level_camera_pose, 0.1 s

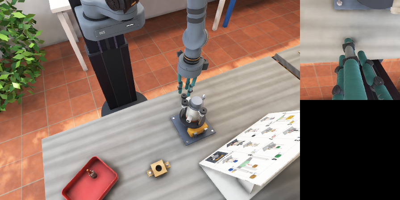R 142 687 542, 0 100 0, -42 0 -91, 33. Base. Camera 1581, -3 81 58, 100 4 0
R536672385500600500458500409033 B500500500

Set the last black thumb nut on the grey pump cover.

R536673385
